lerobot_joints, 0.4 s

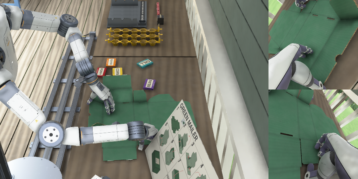R joints 39 29 -25 53 76 -63 -65, 652 -279 -1, 7 9 -99, 58 80 12, 29, tips 16 17 107, 16 77 107, 6 44 74, -10 40 66, -21 39 60. L joints 67 20 -97 98 46 -64 55, 471 -26 30, -18 13 -98, -82 53 22, 96, tips 15 9 124, 21 -106 124, 4 -114 124, -13 -107 122, -28 -104 102. Torso joints 689. Base. Camera 408 -1395 1135, 14 79 -59, 98 -18 -1
{"right_j1.pos": 39.2, "right_j2.pos": 28.6, "right_j3.pos": -24.6, "right_j4.pos": 53.1, "right_j5.pos": 75.8, "right_j6.pos": -62.6, "right_j7.pos": -64.8, "right_grip.pos": 30, "right_thumb_x.pos": 16.3, "right_thumb_y.pos": 16.8, "right_thumb_z.pos": 106.6, "right_index_x.pos": 16.3, "right_index_y.pos": 77.0, "right_index_z.pos": 107.4, "right_middle_x.pos": 6.4, "right_middle_y.pos": 43.9, "right_middle_z.pos": 74.5, "right_ring_x.pos": -9.7, "right_ring_y.pos": 40.4, "right_ring_z.pos": 66.1, "right_little_x.pos": -21.5, "right_little_y.pos": 39.2, "right_little_z.pos": 59.7, "left_j1.pos": 67.0, "left_j2.pos": 20.1, "left_j3.pos": -96.9, "left_j4.pos": 98.1, "left_j5.pos": 46.0, "left_j6.pos": -64.3, "left_j7.pos": 54.7, "left_grip.pos": 100, "left_thumb_x.pos": 15.3, "left_thumb_y.pos": 9.2, "left_thumb_z.pos": 124.0, "left_index_x.pos": 20.7, "left_index_y.pos": -105.8, "left_index_z.pos": 124.1, "left_middle_x.pos": 3.8, "left_middle_y.pos": -114.3, "left_middle_z.pos": 123.7, "left_ring_x.pos": -12.7, "left_ring_y.pos": -107.0, "left_ring_z.pos": 121.9, "left_little_x.pos": -28.2, "left_little_y.pos": -104.4, "left_little_z.pos": 102.2, "t1.pos": 688.8, "forward.pos": 0.0, "left.pos": 0.0, "turn_left.pos": 0.0}

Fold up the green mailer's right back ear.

{"right_j1.pos": 39.7, "right_j2.pos": 27.0, "right_j3.pos": -23.0, "right_j4.pos": 50.5, "right_j5.pos": 78.5, "right_j6.pos": -63.1, "right_j7.pos": -66.9, "right_grip.pos": 29, "right_thumb_x.pos": 15.9, "right_thumb_y.pos": 16.8, "right_thumb_z.pos": 106.9, "right_index_x.pos": 15.6, "right_index_y.pos": 76.5, "right_index_z.pos": 107.7, "right_middle_x.pos": 6.4, "right_middle_y.pos": 43.9, "right_middle_z.pos": 74.6, "right_ring_x.pos": -9.7, "right_ring_y.pos": 40.0, "right_ring_z.pos": 65.6, "right_little_x.pos": -21.3, "right_little_y.pos": 39.2, "right_little_z.pos": 59.7, "left_j1.pos": 66.5, "left_j2.pos": 19.0, "left_j3.pos": -97.5, "left_j4.pos": 94.5, "left_j5.pos": 49.6, "left_j6.pos": -63.4, "left_j7.pos": 51.3, "left_grip.pos": 93, "left_thumb_x.pos": 12.0, "left_thumb_y.pos": -11.9, "left_thumb_z.pos": 127.0, "left_index_x.pos": 20.7, "left_index_y.pos": -106.0, "left_index_z.pos": 124.5, "left_middle_x.pos": 7.6, "left_middle_y.pos": -107.4, "left_middle_z.pos": 126.7, "left_ring_x.pos": -12.7, "left_ring_y.pos": -106.6, "left_ring_z.pos": 122.0, "left_little_x.pos": -27.6, "left_little_y.pos": -105.0, "left_little_z.pos": 101.7, "t1.pos": 687.6, "forward.pos": 0.0, "left.pos": 0.0, "turn_left.pos": 0.0}
